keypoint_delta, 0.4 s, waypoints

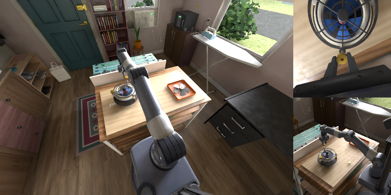R -184 596 707, 0 100 0, -99 0 -17, 28. Base. Head -22 52. Camera 797, 0 79 62, 100 0 0

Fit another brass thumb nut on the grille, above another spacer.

R500509500492500498507500501 B500500500 E501499
